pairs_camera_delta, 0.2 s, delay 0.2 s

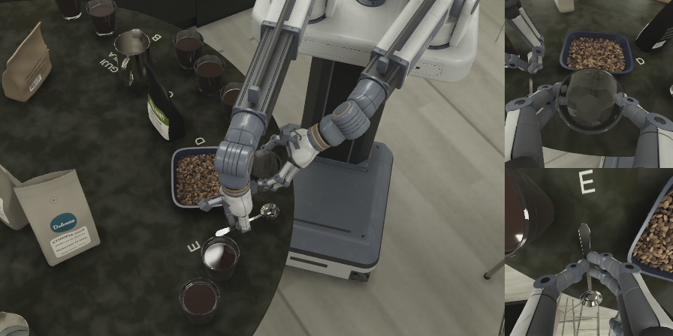R -33 120 1453, 1 56 83, -43 -75 51, 0, tips 0 -7 144, 12 5 146, -12 5 146. L 26 2 1513, -77 44 47, -11 -81 58, 69, tips 0 46 145, 12 -40 146, -12 -40 146. Camera 1297, 4 -58 -81

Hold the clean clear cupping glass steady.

R: position x=+0 y=-2 z=-3 thumb thumb_x=+0 thumb_y=+16 thumb_z=-9 index index_x=+0 index_y=-14 index_z=-7 middle middle_x=+0 middle_y=-12 middle_z=-6 | L: position x=+0 y=+0 z=+0 grip=-17 thumb thumb_x=+0 thumb_y=-25 thumb_z=-3 index index_x=+0 index_y=+20 index_z=-3 middle middle_x=+0 middle_y=+20 middle_z=-3
